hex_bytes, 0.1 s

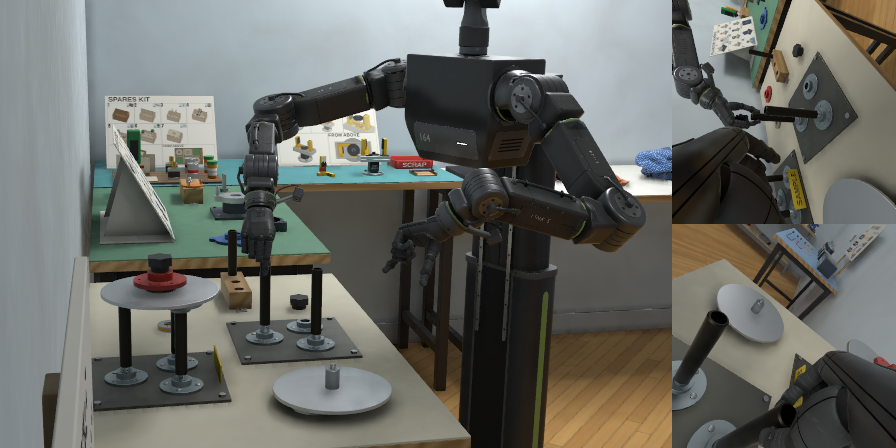R -129 493 1833, 0 100 0, 4 0 -100, 8, tips 14 26 105, 14 55 106, 6 38 58, -8 34 52, -18 34 47. L 131 448 1637, -46 82 -35, 60 0 -80, 61, tips 13 11 103, 13 -89 104, 5 -37 63, -8 -34 56, -18 -33 50. Base. Camera 649, 0 21 98, 100 -2 0

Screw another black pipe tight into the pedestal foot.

800800800800800800D427F97EF7FF8078177FF8008008008008008008008008008008008008008008003D4800800800800800800800800800800800800800800800800800800
